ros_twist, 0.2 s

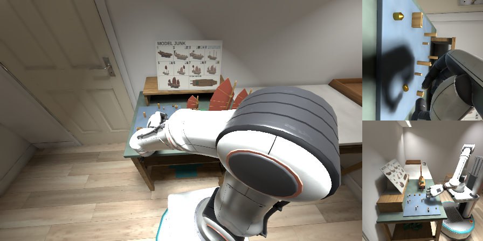R 511 147 58, 37 -67 -64, 87 49 0, 12, tips 24 43 154, 25 91 157, 9 62 105, -14 57 94, -30 55 85. Base. Head -8 47. Camera 19 146 648, 67 -10 -73, -14 -99 0

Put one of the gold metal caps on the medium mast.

twist: {linear: {x: -0.004, y: 0.005, z: -0.054}, angular: {x: 0.00, y: 0.00, z: 0.00}}
gripper: {position: 0.012}
thumb: {thumb_x: 0.000, thumb_y: 0.000, thumb_z: 0.000}
index: {index_x: 0.000, index_y: 0.000, index_z: 0.000}
middle: {middle_x: 0.000, middle_y: 0.000, middle_z: 0.000}
ring: {ring_x: 0.000, ring_y: 0.000, ring_z: 0.000}
little: {little_x: 0.000, little_y: 0.000, little_z: 0.000}
cmd_vel: {linear: {x: 0.000, y: 0.000}, angular: {z: 0.00}}
head: {pan: 0.00, tilt: 0.00}
